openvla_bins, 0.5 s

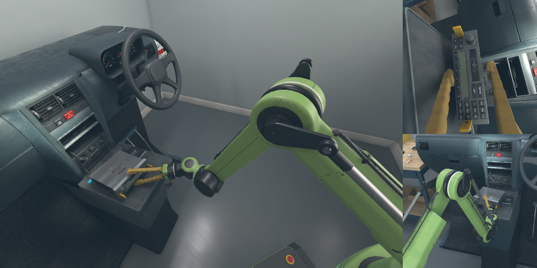R -297 191 787, -99 16 2, -13 -74 -66, 69. Camera 738, 0 -71 -70

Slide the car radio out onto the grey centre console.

120 123 129 110 159 96 197
